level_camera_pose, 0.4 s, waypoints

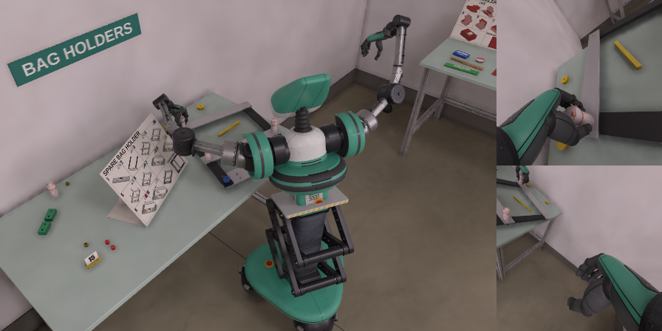R 583 1004 1887, -1 100 0, -80 0 61, 45, tips 15 17 124, 21 76 125, 4 76 125, -13 77 122, -28 79 109. L -363 1298 1748, 0 100 1, -47 1 -88, 20, tips 23 -29 124, 24 -66 126, 4 -62 124, -11 -43 56, -22 -41 51. Base. Camera 1361, -1 67 74, 100 2 0
R646751722499600500420500561045t500500500i500500500m500500500r500500500l500500500 L409825687500600501453501412020t500500500i500500500m500500500r500500500l500500500 B500500500

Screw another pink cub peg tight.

L410824687500600499452500412023t500502500i500499500m500498500r501501501
